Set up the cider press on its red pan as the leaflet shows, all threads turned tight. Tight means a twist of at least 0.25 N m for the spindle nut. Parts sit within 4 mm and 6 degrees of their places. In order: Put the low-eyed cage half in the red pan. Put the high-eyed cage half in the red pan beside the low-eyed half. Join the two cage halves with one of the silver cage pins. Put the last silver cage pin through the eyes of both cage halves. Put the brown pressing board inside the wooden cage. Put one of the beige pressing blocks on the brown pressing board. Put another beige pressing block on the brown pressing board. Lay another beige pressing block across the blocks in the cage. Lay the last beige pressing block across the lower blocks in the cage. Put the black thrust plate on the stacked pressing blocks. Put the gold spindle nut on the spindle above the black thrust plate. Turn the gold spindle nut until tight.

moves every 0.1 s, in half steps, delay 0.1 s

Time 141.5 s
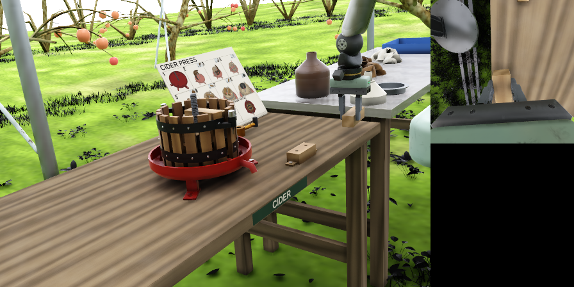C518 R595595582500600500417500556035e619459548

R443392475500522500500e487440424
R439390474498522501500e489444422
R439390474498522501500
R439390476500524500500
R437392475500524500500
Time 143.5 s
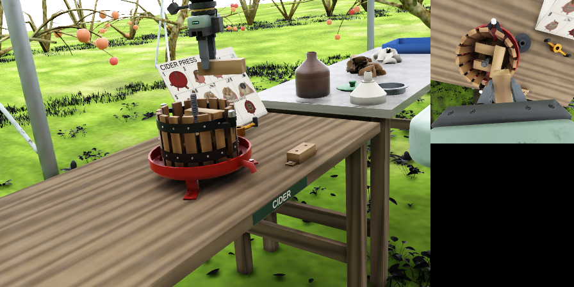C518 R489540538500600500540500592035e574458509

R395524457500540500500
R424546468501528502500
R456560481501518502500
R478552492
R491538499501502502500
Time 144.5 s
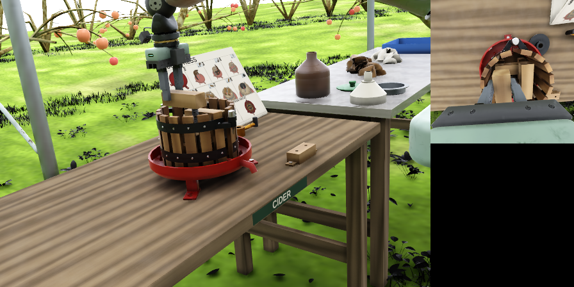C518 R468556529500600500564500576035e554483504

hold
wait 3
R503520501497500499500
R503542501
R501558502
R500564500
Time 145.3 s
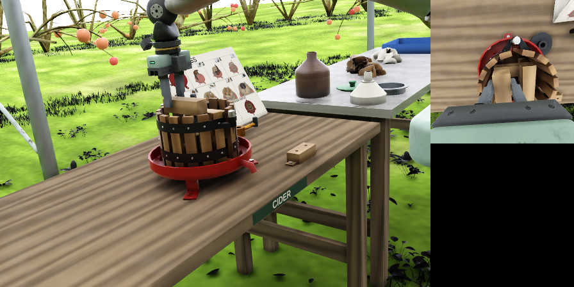C518 R468564529500600499564500576035e553486505

R500554500
R500536500
R502516499
R500504500500502500511
hold
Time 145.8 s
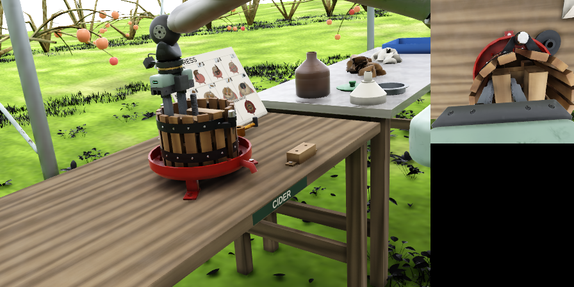C518 R468572529500600499565500576035e552489506

hold
hold
hold
hold
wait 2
R500482500
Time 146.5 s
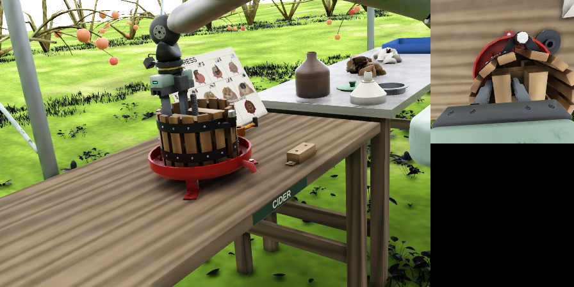C518 R468572529500600499565500576046e552489506

R500460500
R500434500500498500500
R501418504500496500512
R504422513500484500500
R510434524500468500500
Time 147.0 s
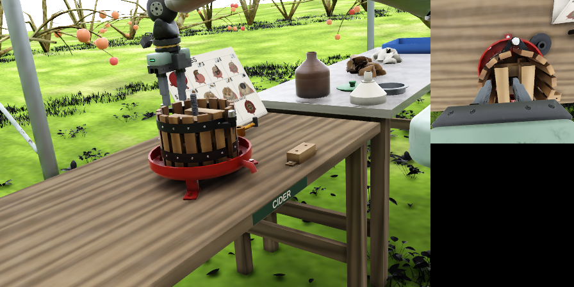C518 R469557530500600500563500578059e554484505

R513446540500452500500
R518454553500438500500
R520472559500430500500
R520484561500428500500
R520494559500428500500
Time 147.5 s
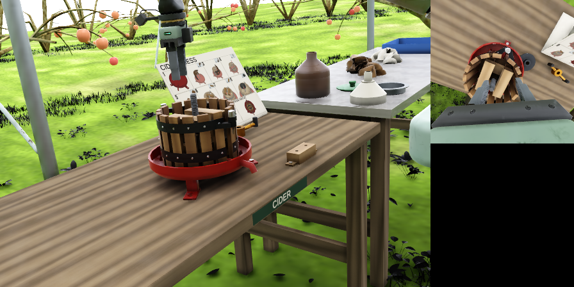C518 R473545543500600500513500599058e558481512

R520500561500428500500
R520502561500428500500
R520506559500428500500
R518526555500432500500
R517552551502438499500
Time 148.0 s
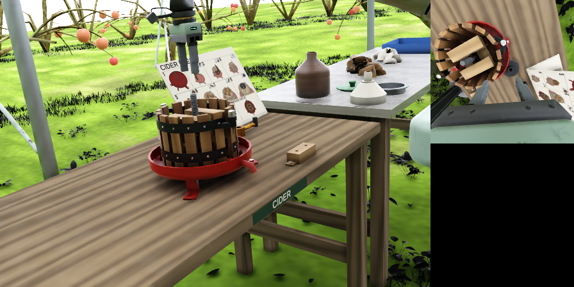C518 R479545560500600499446501584058e561484522

R514582542503450501500
R511606532501460502500
R509618527500468500500
R508618523500472500500
R506604519500476500500
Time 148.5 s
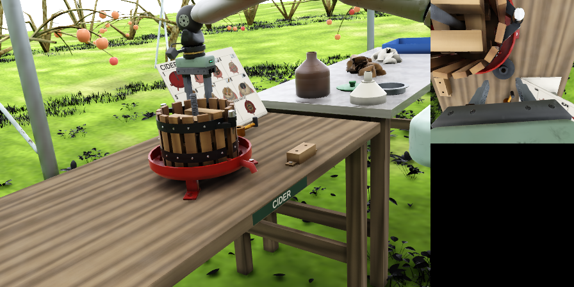C518 R482572570500600500417500555058e562493530

R506584517500482500500
R504558511501488502500
R503534508501492502500
R501516504
R498510501500498500500
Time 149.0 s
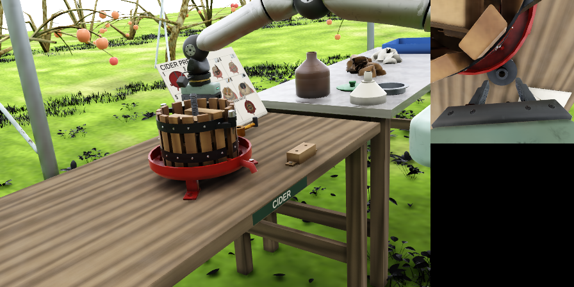C518 R483590573500600500410500543058e560505534

hold
R500500500
hold
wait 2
R502512499
R503528501
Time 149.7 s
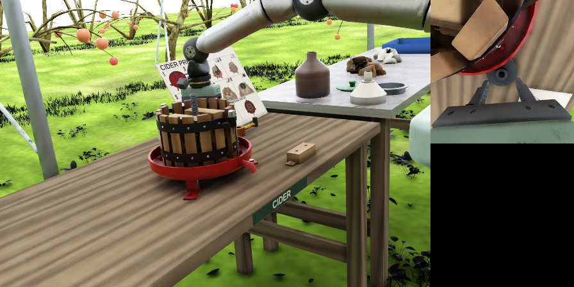C518 R483590573500600500409500542058e560505534

R503544501
R503552501
R502552499
R502546499
R500536500502500499500
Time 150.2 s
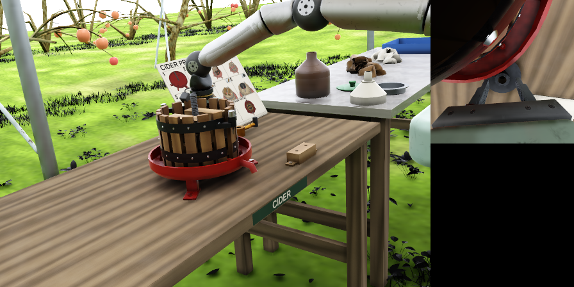C518 R484602574500600500409500543058e559512534

R500526500
R500512500
hold
R500500500
R500500500500500500460
R500500500500500500460
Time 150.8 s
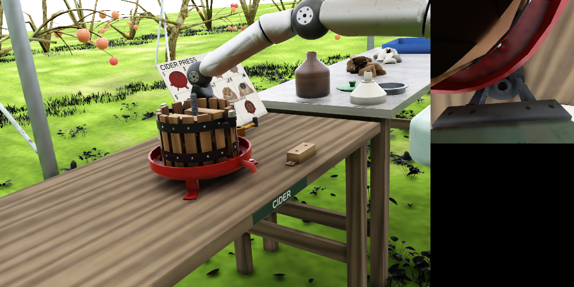C518 R484608574500600501409500542058e559516534

R500500500500500500460
R500500500500500500466
hold
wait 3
R502494512
R502486525
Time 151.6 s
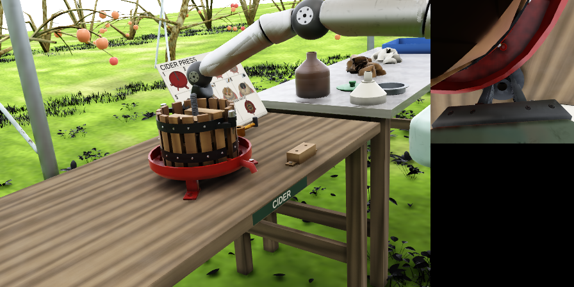C518 R484608574500600501409500542035e559516534

R502478531
R500470525
R501462515
R501450504
R502424499
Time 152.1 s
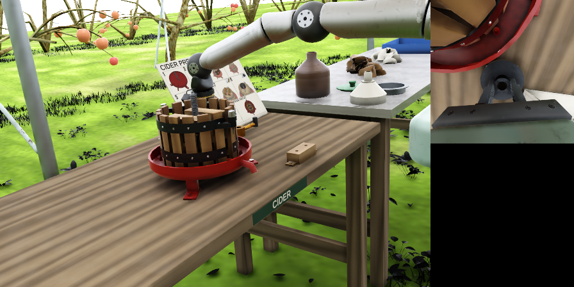C518 R485600580500600501409500542033e560516536

R503404497
R507386496
R507374496
R507368496
R505372490
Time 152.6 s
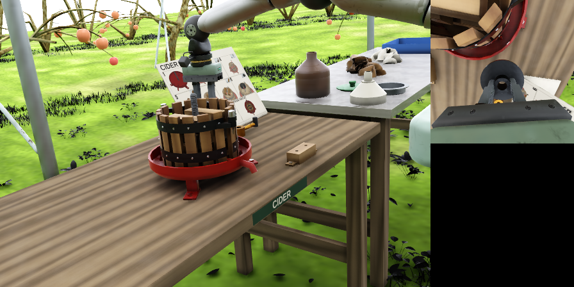C518 R486572579500600501409500542033e563499535

R501386470
R496404444
R489440411
R483470387
R480488378
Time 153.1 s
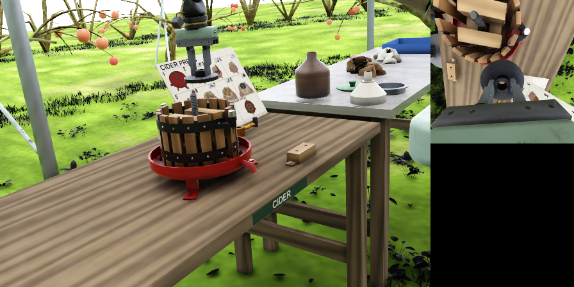C518 R485549563500600501409500542033e567480528

R481494380
R485498393
R490500413
R495498441
R496496463
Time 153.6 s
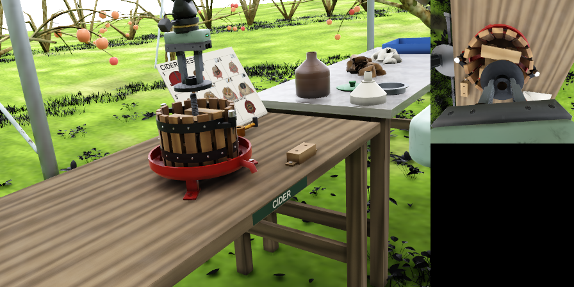C518 R481549534500600501409500542033e566469515

R497496480
R499498490
hold
R502496499
hold
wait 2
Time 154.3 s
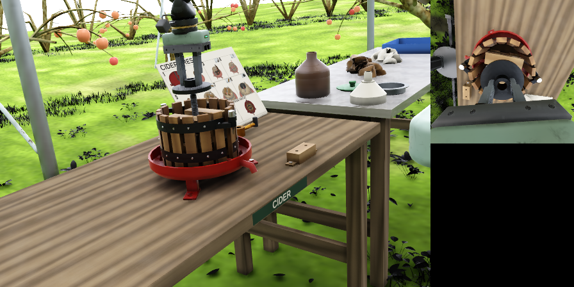C518 R480549530500600501409500542033e566468512

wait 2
R501504504498500501500
R504512505
R504518505
R502518499
R500516500
R500514500
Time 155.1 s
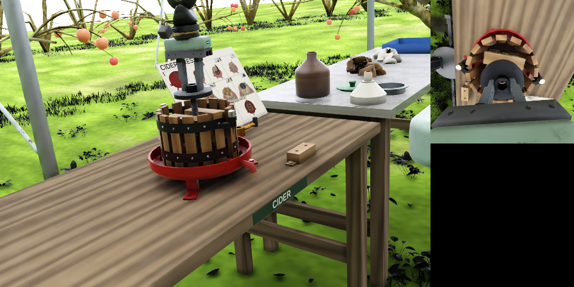C518 R481553531500600500409500542033e566469514

hold
hold
hold
hold
R500510500
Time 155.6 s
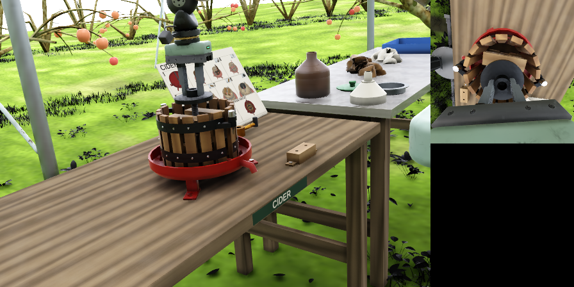C518 R481555531500600500409500542033e565470514

R500522500
R501530497
R501528497
R500524500
R501516502
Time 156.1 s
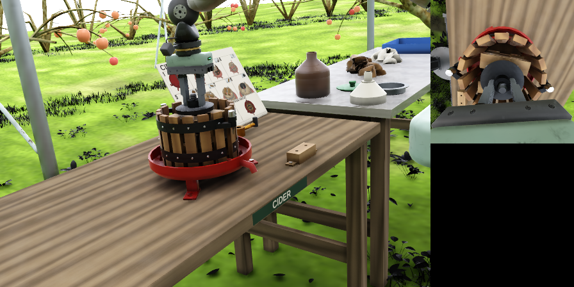C518 R481563531500600500409500542033e564472514

R500506500
R502502499500500500516
hold
hold
R500502500
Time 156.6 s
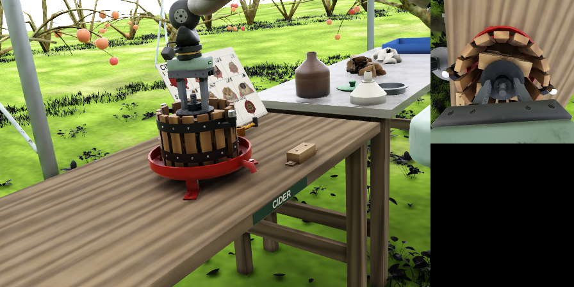C518 R481565531500600500409500542049e564473515

hold
hold
hold
R500482500
R500464500
R501446504500502500500
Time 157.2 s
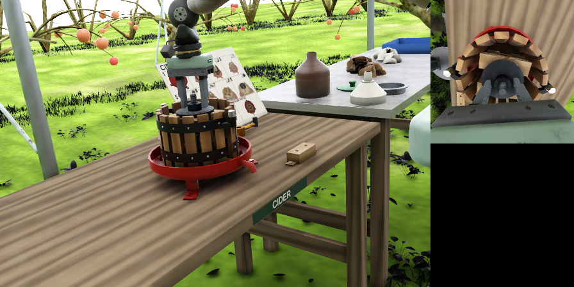C518 R481562531500600500409500542049e564473515

R503440509500504500509
R512458530499508503500
R520484554497516505500
R531506580498524507500
R539516597496528508500
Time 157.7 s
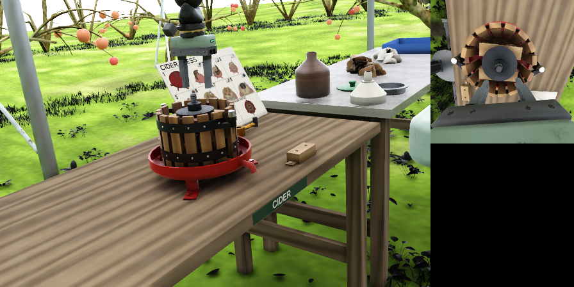C518 R484552540497600499414498551058e568468517

R542520606494532508500
R543524610496534508500
R540530607496532508500
R539538605494530508500
R539552603494528508500
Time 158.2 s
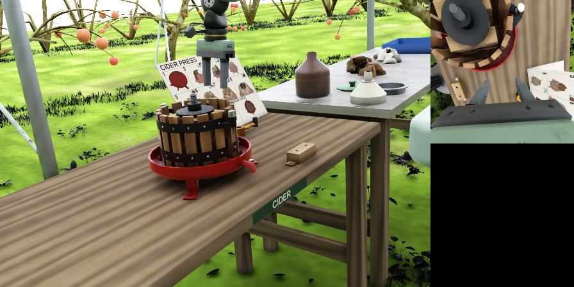C518 R495559569489599497434495575058e576469530

R538560595494528506500
R537568591494528506500
R534572590494526506500
R534570588494524506500
R532568584494524506500
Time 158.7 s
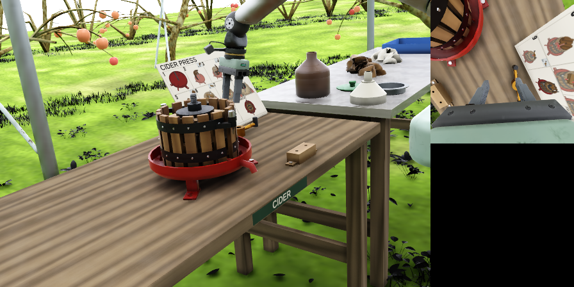C518 R507579598481598494458498591058e582486548

R529560573496522506500
R523548558497518505500
R515532539499512503500
R508518525498506501500
R504510513498504501500
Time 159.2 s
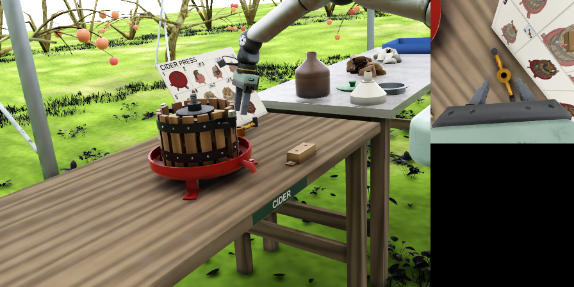C518 R512591612477597494471499596058e584499555

R503504508
R501502502
hold
hold
hold
hold
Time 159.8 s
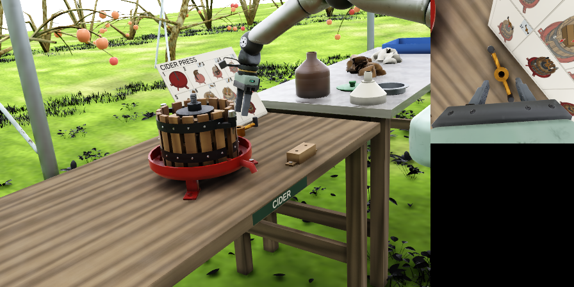C518 R513592614476597493473500596058e584501556

R497512499
R494526496
R492544494500502500500
R490552495
R488552496
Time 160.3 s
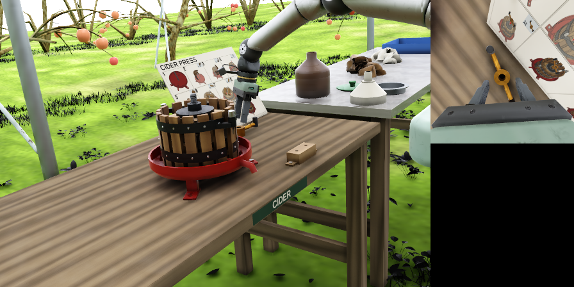C518 R511599613476597494474500596058e583505556

R489542497
R492534496
R495526497
R496514499
hold
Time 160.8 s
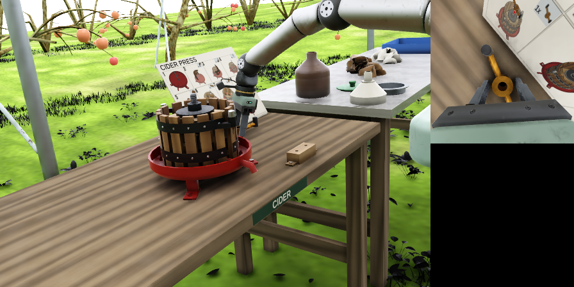C518 R509609612476597494474500596058e580515556

hold
R502500499500500500460
R500500500500500500460
R500498500500500500460
hold
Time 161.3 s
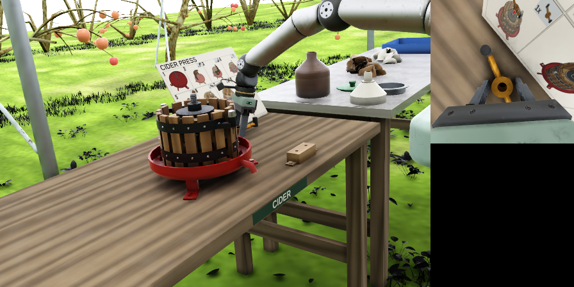C518 R509609612476597494474500596058e580515556

R500500500
R500500500500500500460
R500500500500500500490
R500500500500500500490
R500500500500500500490
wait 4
R500482500
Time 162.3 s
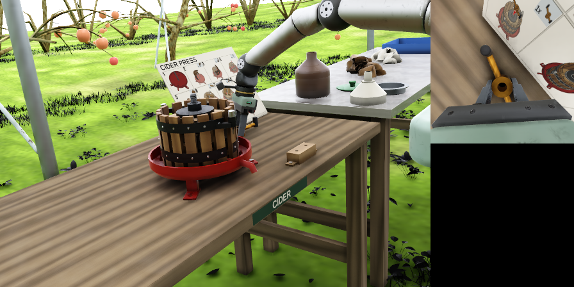C518 R509609612476597494474500596040e580515556

R499460496500498500500
R492432482502488499500
R487416460503478497500
R478404440503468497500
R476400428503462497500
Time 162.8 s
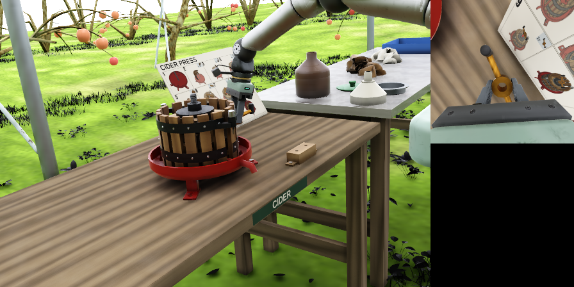C518 R507593605479597493462499592040e580503554

R474400422503458495500
R471398421503456495500
R471398421501458496500
R473400420501458497500
R472406417499454498500
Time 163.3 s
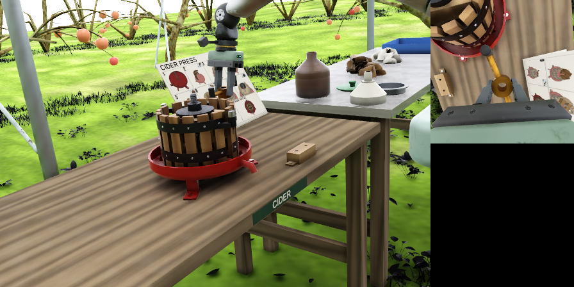C518 R499566584486598488429499570040e579483544

R467416408499448496500
R463440394499442496500
R459462385497438499500
R458482381494436500500
R459494383494436500500
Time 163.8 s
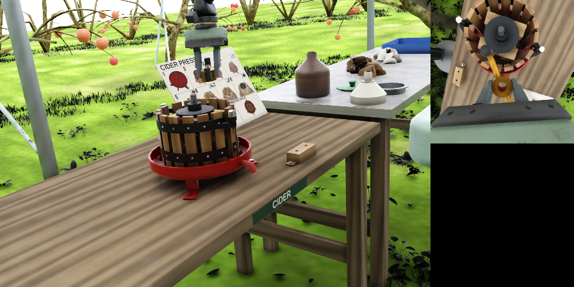C518 R489549555497598482403501523040e574475533

R463500394492444501500
R471500413492454503500
R480500441494468502500
R487498462496480501500
R494498481498490501500
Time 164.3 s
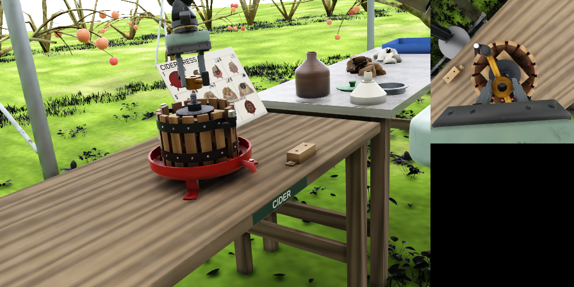C518 R481550531506597476403500477040e565479525

R497498491500496500500
R499496496500498500500
hold
hold
hold
R500498500
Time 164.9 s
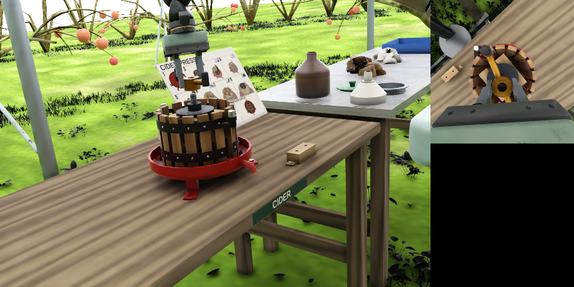C518 R481550530506597476403500475040e564480524

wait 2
R500508500498500501500
R500516500
R500520500
R500516500
hold
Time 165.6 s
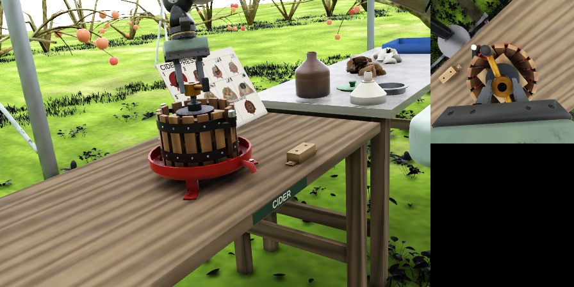C518 R481554530506597476403500475040e564481525

R499502498498506501490
R499502498498544501490
R497502499500586500490
R497502499500604500500
R498502501500606500500
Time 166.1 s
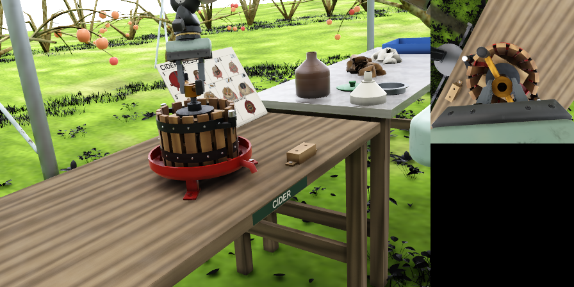C518 R480554530495597475402500519039e567476525

R498502501501606502500
R499502503501606502500
R499502503501604502500
R499502503501604502500
R501502502500606500500
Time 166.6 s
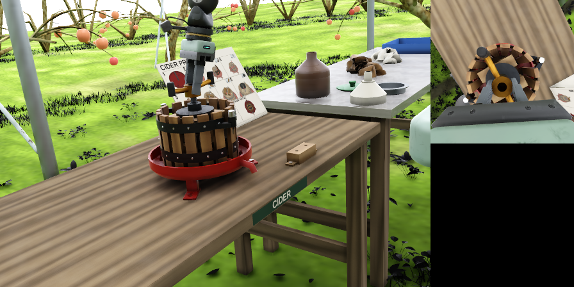C518 R480554530476597491465500594039e573462515

R501502504502606499500
R501498504502606499500
R503492503502596499500
R503490501502560499500
hold
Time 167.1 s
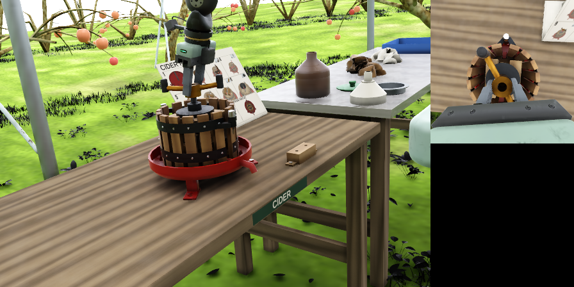C518 R480554531479597515556500583039e569458496

hold
hold
R500494500
R499500498500500500515
hold
hold
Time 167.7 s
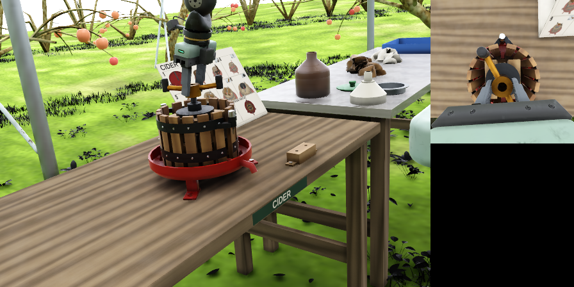C518 R480554531479597515560500580054e568458494

hold
R500498500
R500482500
R500466500
R501458504499500498500
R504464511496500493462
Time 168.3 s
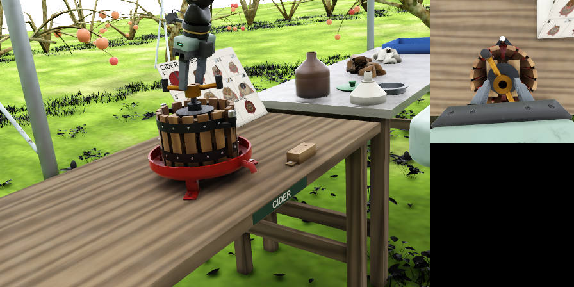C518 R480549531479597515559500580054e570457493

R511484528488500483500
R519502544481500475500
R516510543481500475500
R513508534485500482484
R508504516492500490500
